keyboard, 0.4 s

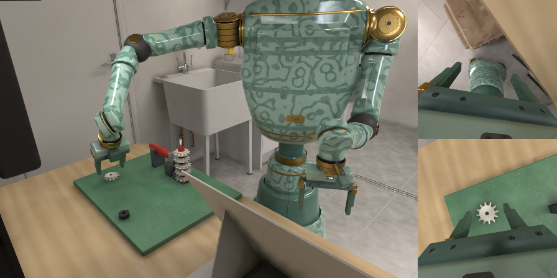R -350 479 898, -25 90 35, 81 0 58, 69. L 297 507 681, 0 100 0, -97 0 23, 110. Camera 538, -1 40 92, 100 4 0

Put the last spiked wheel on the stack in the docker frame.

R> a2 f18 s4
